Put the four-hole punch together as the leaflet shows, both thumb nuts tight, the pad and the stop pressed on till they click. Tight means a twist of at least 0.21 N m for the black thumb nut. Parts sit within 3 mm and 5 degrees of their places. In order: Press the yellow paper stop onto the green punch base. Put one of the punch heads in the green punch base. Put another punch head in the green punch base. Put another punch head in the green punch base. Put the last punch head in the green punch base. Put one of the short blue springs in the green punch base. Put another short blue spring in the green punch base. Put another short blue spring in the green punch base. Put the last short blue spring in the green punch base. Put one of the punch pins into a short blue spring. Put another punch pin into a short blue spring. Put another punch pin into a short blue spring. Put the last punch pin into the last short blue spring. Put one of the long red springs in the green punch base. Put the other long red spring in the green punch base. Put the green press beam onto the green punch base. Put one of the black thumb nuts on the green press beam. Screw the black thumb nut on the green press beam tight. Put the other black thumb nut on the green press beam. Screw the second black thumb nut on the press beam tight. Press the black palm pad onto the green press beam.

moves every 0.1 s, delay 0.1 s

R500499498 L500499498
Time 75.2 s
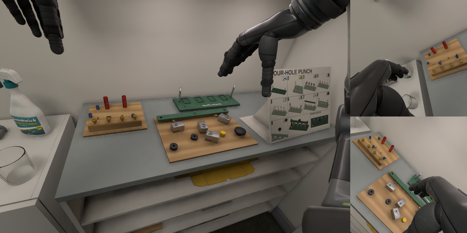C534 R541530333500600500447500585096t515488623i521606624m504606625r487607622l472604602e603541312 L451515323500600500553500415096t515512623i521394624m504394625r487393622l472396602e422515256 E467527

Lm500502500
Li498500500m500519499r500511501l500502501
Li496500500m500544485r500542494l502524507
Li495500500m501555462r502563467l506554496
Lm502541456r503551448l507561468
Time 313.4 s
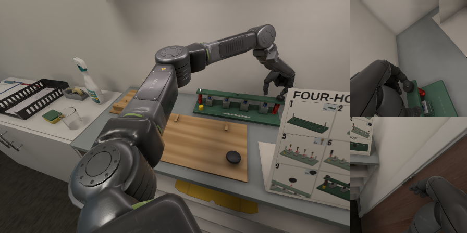C541 R611545185500600500589500546096t515488623i521606624m504606625r487607622l472604602e575547116 L585590378500600501402500518027t515482625i515424625m506457574r490460566l479461559e489548360 E562539

L447507486499506500500
L448506486499506500500
L448506485499506501500e449504498
L447506485500506501500
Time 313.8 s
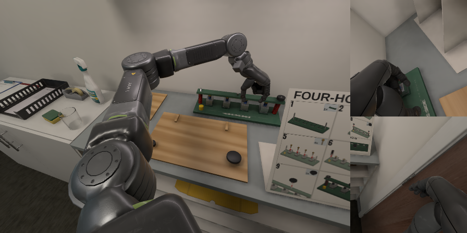C541 R611545185500600500589500546096t515488623i521606624m504606625r487607622l472604602e575547115 L565592373501600500403501525027t515483625i515424625m506457574r490460566l479461560e471551361 E562539

L447506486500506501500
L447506486499506501500
L448507486499506500500
L448507486499506500500
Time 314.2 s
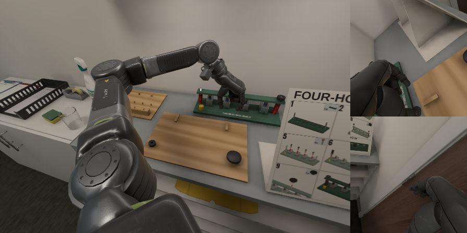C541 R611545185500600500589500546096t515488623i521606624m504606625r487607622l472604602e575547116 L540596366501600500406501534027t515483625i515424625m506457574r490460566l479461560e444554356 E562539

L447506486499507501500
L448506486499507501500
L449506487500506501500e459510474
L449506487500506501500
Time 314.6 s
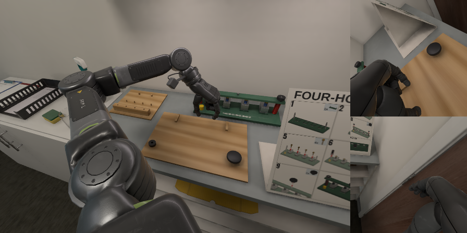C541 R611545185500600500589500546096t515488623i521606624m504606625r487607622l472604602e575547116 L517598360500600501410500543027t515483625i515424625m506457574r490460566l479461560e425558345 E562539

L449507487499506500500
L448507486499506501500
L449506487500506501500e471510465
L449506487500506501500e472511462
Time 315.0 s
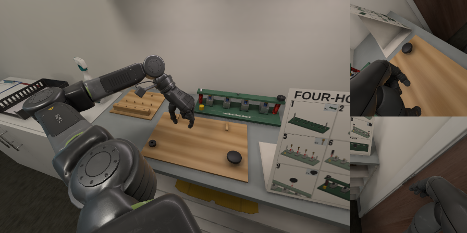C541 R611545185500600500589500546096t515488623i521606624m504606625r487607622l472604602e576547116 L497601354500600500413500550027t515483625i515424625m506457574r490460566l479461560e413560334 E562539

L449507487499506501500e475509461
L452508488499505501500
L457510489499504501500
L471513493
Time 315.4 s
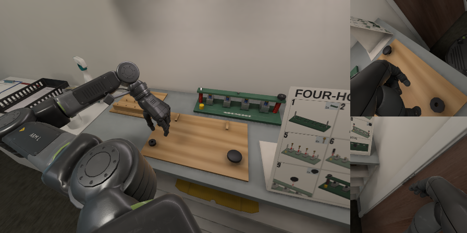C541 R611544185500600500589500546096t515488623i521606624m504606625r487607622l472604602e576547116 L473604348500600500418500557027t515483625i515424625m506457574r490460566l479461560e400564313 E562539

L486515497
L496511500
hold
hold
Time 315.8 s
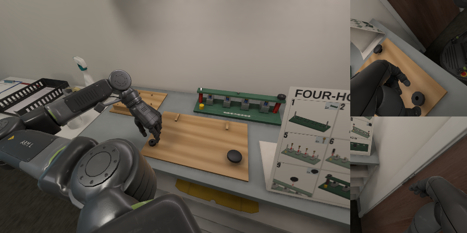C541 R611544185500600500589500546096t515488623i521606624m504606625r487607622l472604602e576547116 L469609347500600500418500557027t515483625i515424625m506457574r490460566l479461560e399564310 E562539

hold
L500499500
hold
Re494494496 L501503501e499495501
L502510501
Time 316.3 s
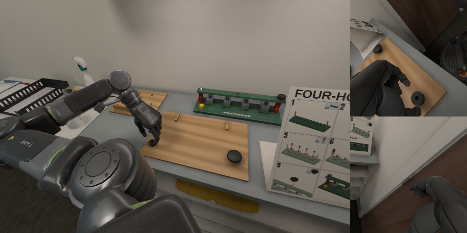C541 R611545186500600500589500546096t515488623i521606624m504606625r487607622l472604602e576547116 L469610347500600500418500557027t515483625i515424625m506457574r490460566l479461560e399565310 E562539

L502514500
L501514500
L501509501t500494500i500505500
L501506500t500488500i500511500
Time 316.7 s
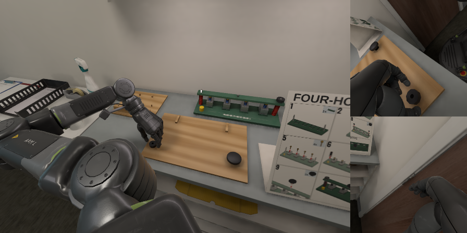C541 R612547186500600500589500546096t515488623i521606624m504606625r487607622l472604602e575547116 L470617348500600500418500557026t515482625i515425625m506457574r490460566l479461560e399566311 E562539

L501503500t500488500i500511500
Lt500497499i500503499
Lt500493498i501507498m500500498r500500498l500500498
Lt501488497i502512497m500500497r500500497
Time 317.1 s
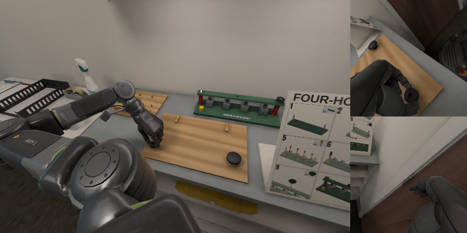C541 R612546186500600500589500546096t515488623i521606624m504606625r487607622l472604602e575547116 L470618348500600500418500557013t515473624i515433625m506457574r490460566l479461559e400566311 E562539

Lt501486496i502513497m500500497l501500497
Lm500500497r500500497
Li502513497m500500497r500500497l501499497
Lt501487497m500500497
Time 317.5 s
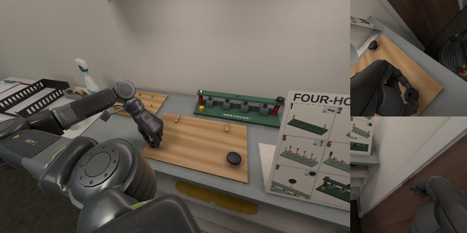C541 R612546186500600500589500546096t515488623i521606624m504606625r487607622l472604602e575547116 L470618348500600500418500557011t515471624i515434625m507456570r490460562l479461556e399566311 E562539

Lm500500497r500500497l500500498
L502500500m500500497l500500498
L503500500m500500497r500499497l500500498
hold
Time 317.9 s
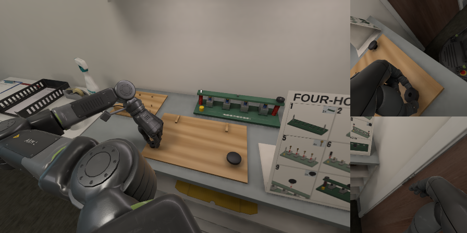C541 R612546186500600500589500546096t515488623i521606624m504606625r487607622l472604602e575547116 L470618348500600500418500557011t515472624i516434625m507456566r490460559l479460553e400566311 E562539

Lm500500497r500499498l500499498
hold
L501498501
L501492502m500499499r499499499l500499499
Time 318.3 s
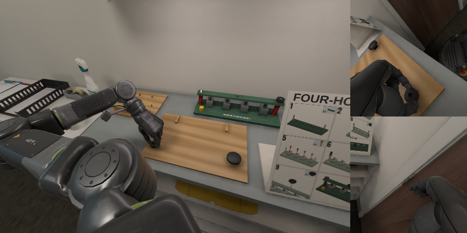C541 R612546186500600500589500546096t515488623i521606624m504606625r487607622l472604602e575547116 L470618348500600500418500557011t515472624i516434625m507456563r490459557l478459551e400566311 E562539

L503485503500499500500
L510481510500494500500
L516480517500489500500
L518485519500485500500
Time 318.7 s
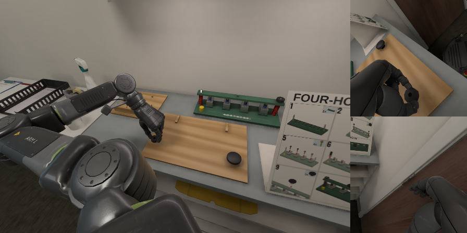C541 R612546186500600500589500546096t515488623i521606624m504606625r487607622l472604602e576547116 L473612351500600500415500552012t515471624i516434625m507455563r490458556l478458551e400565313 E562539

L517490519500482500500e503500507
L516492518500481500500e503500506
L516492518501481500500e503498506
L516492518501481500500
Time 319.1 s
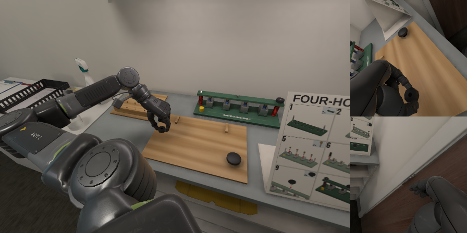C541 R612547186500600500589500546096t515488623i521606624m504606625r487607622l472604602e575547115 L481607360500600500403500524012t515471624i516434625m507455563r490458556l478458551e403564318 E562539

L516492518500482500500
L516492517500482500500
L516492517501481500500t502487496r500499500
L516492517501482500500
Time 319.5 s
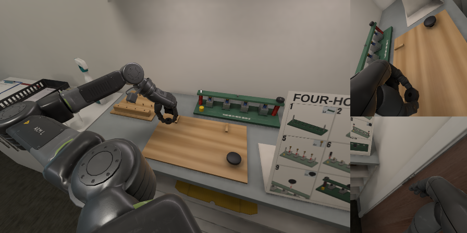C541 R612547186500600500589500546096t515488623i521606624m504606625r487607622l472604602e575547115 L487604367500600500400500499012t515471624i516434625m507455563r490458556l478458551e404561321 E562539

L516492517500482500500
L516492518500481500500e508496512
L517492518501481500500
L517492518501481500500
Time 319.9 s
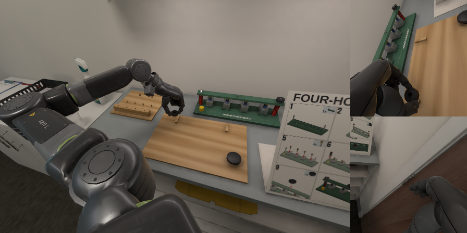C541 R612546186500600500589500546096t515488623i521606624m504606625r487607622l472604602e575547115 L493601374500600500404499472012t516471624i516434625m507455563r490457556l478458551e407558325 E562539

L516492517500481500500
L516493517500481500500
L516492518501481500500
L517492518501481500500
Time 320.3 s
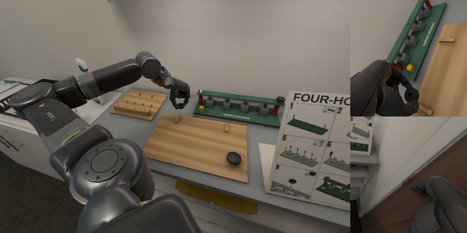C541 R612546186500600500589500546096t515488623i521606624m504606625r487607622l472604602e575547115 L500598382500600500416500446012t516471624i516434625m507455563r490457556l478458551e411555332 E562539

L516492517500482500500
L516492517500482500500
L516492517500481500500
L517492518500481500500
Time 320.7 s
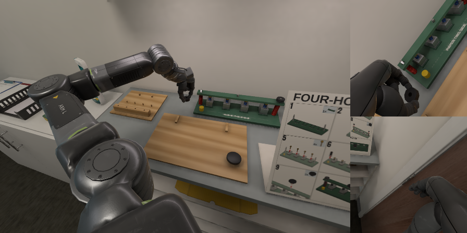C541 R612546186500600500589500546096t515488623i521606624m504606625r487607622l472604602e575547115 L508594390500600499437500422012t516471624i516434625m507455563r490457556l478458551e420553341 E562539

L517492518501481500500
L517493518501481500500
L516492517500482500500
L516492517500482501500
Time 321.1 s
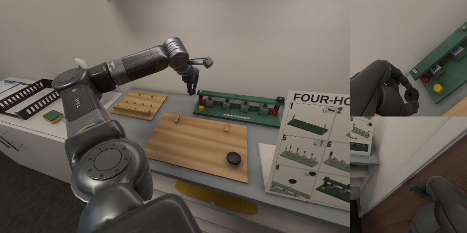C541 R612546186500600500589500546096t515488623i521606624m504606625r487607622l472604602e575547115 L515591398501600500461500408012t516471624i516434625m507455563r490457556l478458551e431554349 E562539

L516492517500482501500
L518493519500482500500
L519494521501483500500
L516502517501489500500
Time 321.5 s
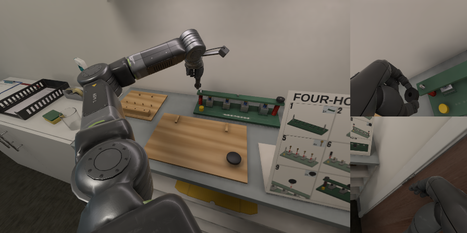C541 R612546186500600500589500546096t515488623i521606624m504606625r487607622l472604602e575547115 L521588405500600499484499401012t516471624i516434625m507455563r490457556l478458551e441554354 E562539

L510510510501495501500
L504509505
Lt501488497
hold
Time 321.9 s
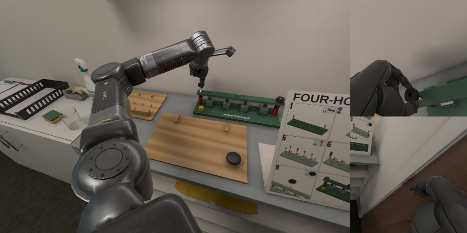C541 R612546186500600500589500546096t515488623i521606624m504606625r487607622l472604602e575547115 L524591410500600500492500400012t516471624i516434625m507455563r490457556l478458551e449555357 E562539

L500499499
hold
hold
L500503499501500500500
L500507498503500500500
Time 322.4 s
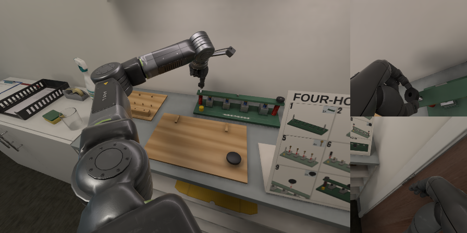C541 R612546186500600500589500546096t515488623i521606624m504606625r487607622l472604602e575547115 L524591409500600501492501400012t516471624i516434625m507455563r490457556l478458551e449555357 E562539

L500507498
L501505499
L501503500
L501503500
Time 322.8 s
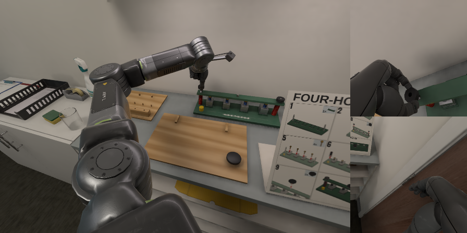C541 R612546186500600500589500546096t515488623i521606624m504606625r487607622l472604602e575547115 L524594409500600503492503400012t516471624i516434625m507455563r490457556l478458551e448556357 E562539

L500503500
L500503499
hold
hold
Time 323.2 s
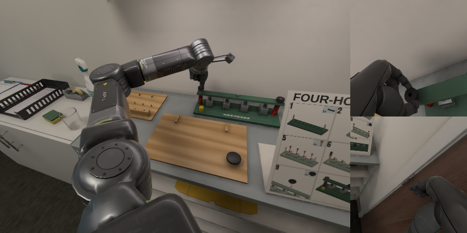C541 R612546186500600500589500546096t515488623i521606624m504606625r487607622l472604602e575547115 L524596409500600503492503400012t516471624i516434625m507455563r490457556l478458551e448556357 E562539

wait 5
L500500500500500501500
L500502500
L500503499
L500502499t501491498i501510497
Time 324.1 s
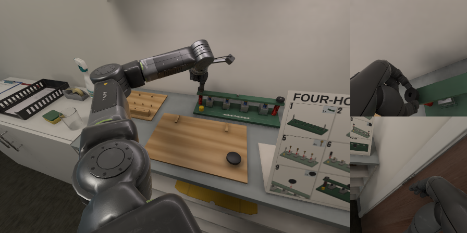C541 R612546186500600500589500546096t515488623i521606624m504606625r487607622l472604602e575547115 L524597409499600503492503400012t516471624i516434625m507455563r490457556l478458551e448556357 E562539

Lt500497499i500504499
L500500499t500501500i500499500
Lt500502500
Lt500502500i500499500
Lt500503500i500498500
Lt500506500i500495500m500500502r500501501l500501501
Lt499511501i500489500m500501506r500502504
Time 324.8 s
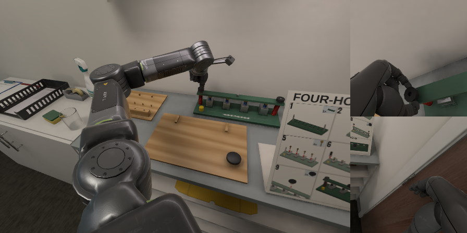C541 R612546186500600500589500546096t515488623i521606624m504606625r487607622l472604602e575547115 L524597409499600503492503400016t516474624i515431625m507455563r490457556l478458551e448556357 E562539

Lt499510500i500491500l500501504
Lm500500506r500501507l501501503
Lt500503500i500499500m500500506l501501506
Lr500500504
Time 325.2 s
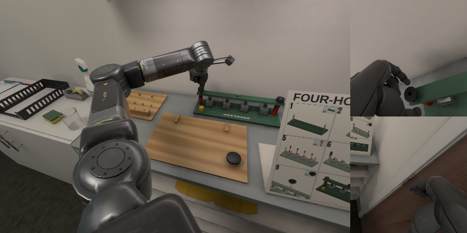C541 R612546186500600500589500546096t515488623i521606624m504606625r487607622l472604602e575547115 L524597409499600503492503400031t515485624i515421625m507456570r490460562l478460554e448556357 E562539

L500499499m500500503r500500502l500501504
L500499494498500499500r500500502l500500502
L501499488497500498500
L507499487498500499500
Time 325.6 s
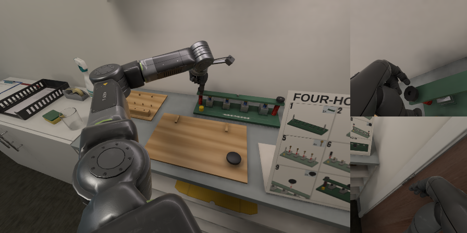C541 R612546186500600500589500546096t515488623i521606624m504606625r487607622l472604602e575547115 L524597407500600501492501400032t515486624i515421626m507456574r490460566l478461559e447556357 E562539

L512499488499500500500
L511500484
L505500480i500506500
L494500481i500508500
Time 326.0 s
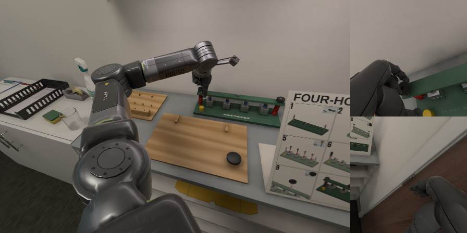C541 R612546186500600500589500546096t515488623i521606624m504606625r487607622l472604602e575547115 L528597401501600500491500400035t515486624i515415626m507456574r490459566l478461559e448556357 E562539

L485499486i500509500
L480499495i499507499
L479500504
L485501512i499498500
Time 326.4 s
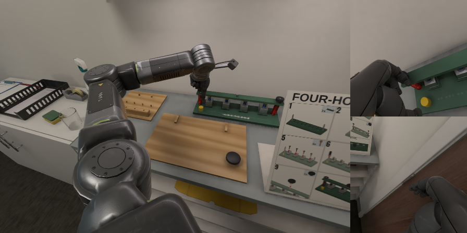C541 R612547186500600500589500546096t515488623i521606624m504606625r487607622l472604602e575547116 L523597397500600500491500400030t515486624i516426625m507456574r490459566l478461559e443555356 E562539

L492500518i499496500
L503500519i499494500
L512500516i499492501
L519500509i500492501
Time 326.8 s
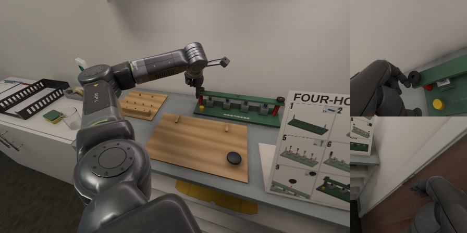C541 R612546186500600500589500546096t515488623i521606624m504606625r487607622l472604602e575547116 L520597404500600500492500400030t515486625i514425625m507456574r490459566l478461559e444555356 E562539

L522500501i501495501
L520500491i502499500
L514499484e507498503
L503499481i501504500
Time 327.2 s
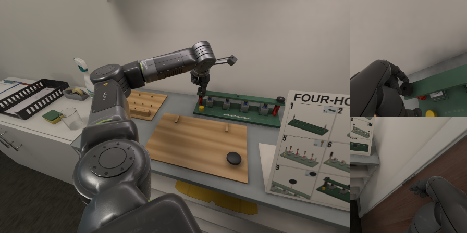C541 R612546186500600500589500546096t515488623i521606624m504606625r487607622l472604602e575547115 L527598403500600500492500400035t515486624i515414625m507456574r490459566l478461559e449556357 E562539

L494498482i501505500
L485500487i500506500
L480500494i499506500
L479500505i498503500
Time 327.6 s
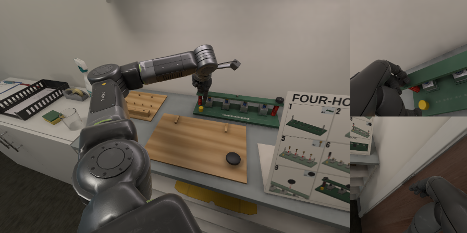C541 R612547186500600500589500546096t515488623i521606624m504606625r487607622l472604602e574547115 L525598397501600500491500400031t515486624i517422626m507456574r490459566l478461559e443555356 E562539

L483500513i498499500
L492500519i498496500
L501501521i498493500
L512501517i498491500
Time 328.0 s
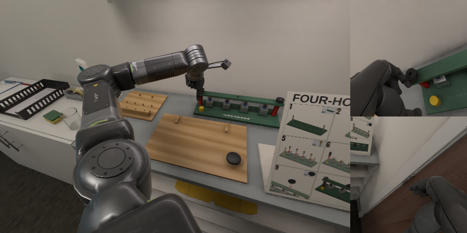C541 R612547186500600500589500546096t515488623i521606624m504606625r487607622l472604602e575547116 L520598401500600500491500400028t515486625i515428625m507456574r490459566l478461559e441555355 E562539

L519501511i499491500
L522499501i501494500
L520499492
L512499484i502502500
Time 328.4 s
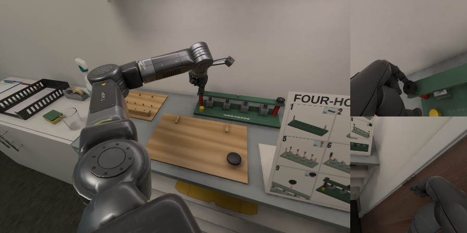C541 R612547186500600500589500546096t515488623i521606624m504606625r487607622l472604602e575547115 L526598404500600499492500400035t515486625i514415625m507456574r490459566l478461559e449556357 E562539

L503499481i501504500
L493499483i501505500
L486499487i500507500
L480499495i499508500
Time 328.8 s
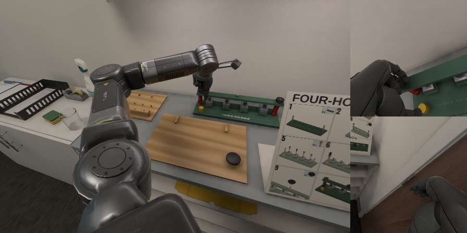C541 R612547186500600500589500546096t515488623i521606624m504606625r487607622l472604602e575547115 L527598397501600500491500400034t515486624i517416625m507456574r490459566l478461559e445556356 E562539

L478500504
L483500513i498500500
L491501520i498497501
L501501521i498494501
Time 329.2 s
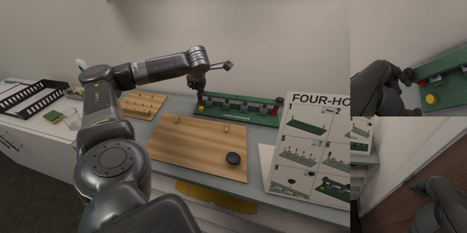C541 R612547186500600500589500546096t515488623i521606624m504606625r487607622l472604602e575547116 L520598400500600500491500400028t515486625i516429625m507456574r490459566l478461559e441555355 E562539

L511501518i498490501
L518501511i499491500
L523500502i500494500
L520499492i501499500
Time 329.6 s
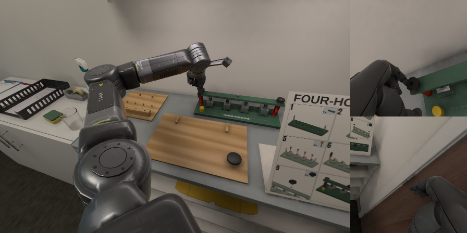C541 R612547186500600500589500546096t515488623i521606624m504606625r487607622l472604602e575547115 L524598405500600500492500400034t515486625i513417625m507456574r490459566l478461559e448556357 E562539

L513498484i502502500
L503499481i502504500
L493499482i501506500
L485499487i500507500
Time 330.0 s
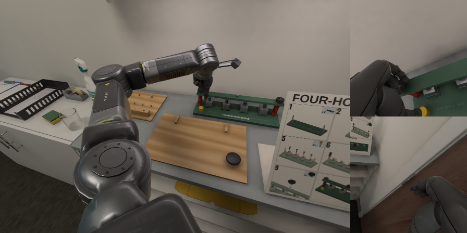C541 R612547186500600500589500546096t515488623i521606624m504606625r487607622l472604602e575547115 L528598399501600500491500400035t515486624i516414625m507456574r490459566l478461559e447556357 E562539

L480499495i499507500
L479500505i498504500
L483500514
L492500519i498497500
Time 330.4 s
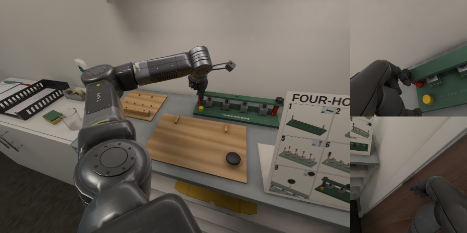C541 R612547186500600500589500546096t515488623i521606624m504606625r487607622l472604602e575547116 L521598398500600500491500400029t515486625i516427625m507456574r490459566l478461559e441555355 E562539

L501501521i499494500
L511501520i499491500
L517500517i500490500
L516499509i501493500
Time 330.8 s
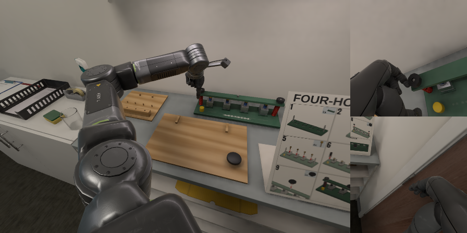C541 R612547186500600500589500546096t515488623i521606624m504606625r487607622l472604602e575547115 L522598406500600500492500400032t515486625i513422625m507456574r490459566l478461559e446556356 E562539

Li501498500
Li501502500
hold
hold
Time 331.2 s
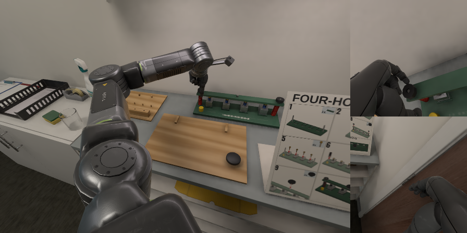C541 R612547186500600500589500546096t515488623i521606624m504606625r487607622l472604602e575547115 L524598407500600500492500400033t515486624i515419625m507456574r490459566l478461559e447556357 E562539

L500500500
hold
L500501500
hold
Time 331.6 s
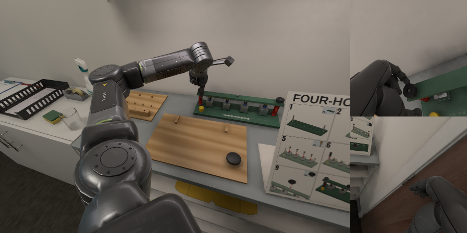C541 R612547186500600500589500546096t515488623i521606624m504606625r487607622l472604602e575547115 L524598407500600500492500400032t515486624i515420625m507456574r490459566l478461559e447556357 E562539

hold
L500499500
hold
L495499506500498500500t500495500i500505500
L487498518500494500500
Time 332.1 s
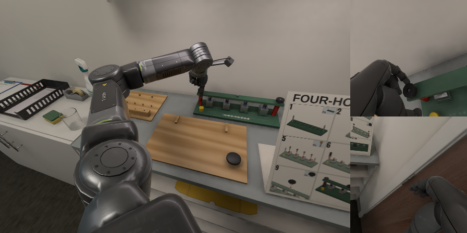C541 R612547186500600500589500546096t515488623i521606624m504606625r487607622l472604602e575547115 L523599408500600500493500400031t515485625i515421625m507456574r490459566l478461559e447556357 E562539

L486498512500494501500i500505500
L493499490500497501500t500496500i500504500
L508499481t500496500i500504500
L528499488t500499500i500501500
